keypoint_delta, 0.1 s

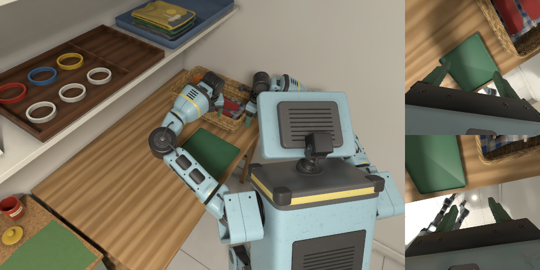R 283 867 892, 1 100 -1, 52 0 85, 70. L 80 853 896, -3 99 17, 99 0 15, 99. Base. Camera 1867, 5 74 67, 100 -7 0

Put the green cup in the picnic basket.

done
